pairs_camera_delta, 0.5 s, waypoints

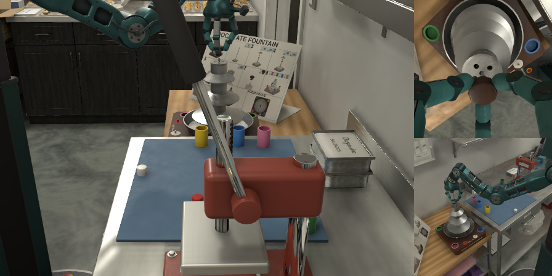R 36 -280 1423, 0 90 43, -93 15 -32, 26, tips 0 -21 152, 18 10 152, -19 11 152. Base. Camera 1458, 0 -90 -43

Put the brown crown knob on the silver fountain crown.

position x=+2 y=+7 z=+3 rotation rx=-0.3 ry=+0.5 rz=-0.9 grip=-15 thumb thumb_x=+0 thumb_y=+8 thumb_z=-3 index index_x=-11 index_y=-7 index_z=-5 middle middle_x=+11 middle_y=-6 middle_z=-4
